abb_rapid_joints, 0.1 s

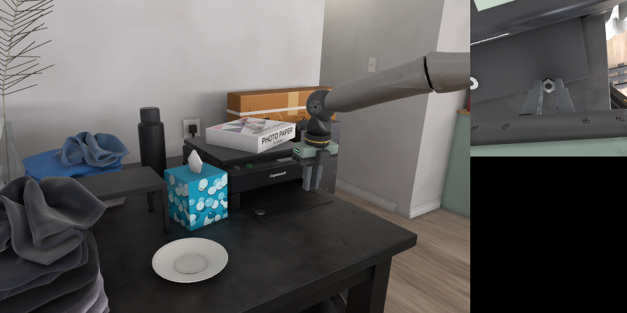R joints 47 19 -20 93 4 65 31, 264 -470 62, -1 -9 -100, -99 15 -1, 18. Torso joints 386. Camera 877 173 414, -48 -82 -30, -86 50 0
MoveAbsJ [47.2,18.7,-20.4,93.0,4.4,64.7,30.6], vmax, fine, tool0;
g_MoveTo 17.8;
Set_torso [385.7];

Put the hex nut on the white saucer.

MoveAbsJ [45.0,19.1,-18.0,92.0,3.7,63.9,26.7], vmax, fine, tool0;
g_MoveTo 0.0;
